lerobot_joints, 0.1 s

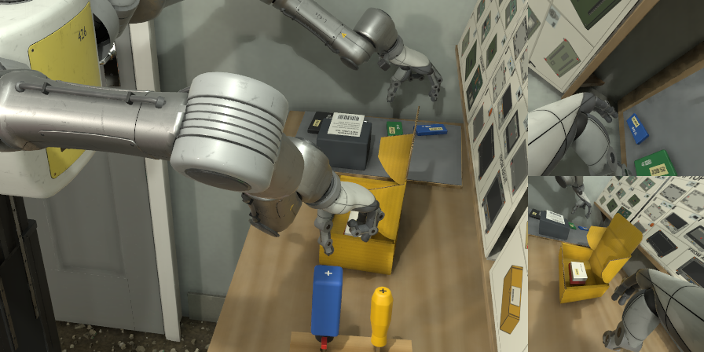R joints 95 39 -120 116 14 -34 109, 567 54 152, 1 9 -100, 76 65 6, 55, tips 13 16 134, 25 86 135, 6 87 135, -11 44 71. L joints 56 79 -90 72 50 -28 57, 680 725 113, -1 23 -97, -95 -30 -6, 90, tips 10 2 134, 26 -104 136, 7 -104 136, -11 -43 71. Torso joints 824. Base. Camera 612 -914 880, -16 83 -53, 98 18 -1
{"right_j1.pos": 95.3, "right_j2.pos": 39.4, "right_j3.pos": -120.4, "right_j4.pos": 116.0, "right_j5.pos": 14.5, "right_j6.pos": -34.0, "right_j7.pos": 108.8, "right_grip.pos": 53, "right_thumb_x.pos": 12.8, "right_thumb_y.pos": 15.5, "right_thumb_z.pos": 133.8, "right_index_x.pos": 25.4, "right_index_y.pos": 85.9, "right_index_z.pos": 135.3, "right_middle_x.pos": 6.4, "right_middle_y.pos": 86.6, "right_middle_z.pos": 135.0, "right_ring_x.pos": -10.6, "right_ring_y.pos": 43.9, "right_ring_z.pos": 71.2, "left_j1.pos": 56.2, "left_j2.pos": 79.1, "left_j3.pos": -89.9, "left_j4.pos": 72.3, "left_j5.pos": 49.7, "left_j6.pos": -27.8, "left_j7.pos": 56.8, "left_grip.pos": 87, "left_thumb_x.pos": 9.9, "left_thumb_y.pos": 2.4, "left_thumb_z.pos": 133.9, "left_index_x.pos": 26.0, "left_index_y.pos": -104.3, "left_index_z.pos": 135.5, "left_middle_x.pos": 7.0, "left_middle_y.pos": -104.2, "left_middle_z.pos": 135.6, "left_ring_x.pos": -10.6, "left_ring_y.pos": -43.3, "left_ring_z.pos": 71.2, "t1.pos": 824.4, "forward.pos": 0.0, "left.pos": 0.0, "turn_left.pos": 0.0}

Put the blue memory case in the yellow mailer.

{"right_j1.pos": 95.3, "right_j2.pos": 39.4, "right_j3.pos": -120.4, "right_j4.pos": 115.9, "right_j5.pos": 14.5, "right_j6.pos": -33.9, "right_j7.pos": 108.8, "right_grip.pos": 53, "right_thumb_x.pos": 13.2, "right_thumb_y.pos": 14.7, "right_thumb_z.pos": 134.3, "right_index_x.pos": 26.0, "right_index_y.pos": 85.6, "right_index_z.pos": 135.3, "right_middle_x.pos": 6.4, "right_middle_y.pos": 86.5, "right_middle_z.pos": 134.9, "right_ring_x.pos": -10.6, "right_ring_y.pos": 43.9, "right_ring_z.pos": 71.3, "left_j1.pos": 53.7, "left_j2.pos": 73.8, "left_j3.pos": -89.6, "left_j4.pos": 64.5, "left_j5.pos": 50.1, "left_j6.pos": -24.3, "left_j7.pos": 55.3, "left_grip.pos": 91, "left_thumb_x.pos": 9.7, "left_thumb_y.pos": 4.4, "left_thumb_z.pos": 133.9, "left_index_x.pos": 25.9, "left_index_y.pos": -106.2, "left_index_z.pos": 135.5, "left_middle_x.pos": 7.0, "left_middle_y.pos": -106.5, "left_middle_z.pos": 135.5, "left_ring_x.pos": -10.6, "left_ring_y.pos": -43.3, "left_ring_z.pos": 70.9, "t1.pos": 824.4, "forward.pos": 0.0, "left.pos": 0.0, "turn_left.pos": 0.0}
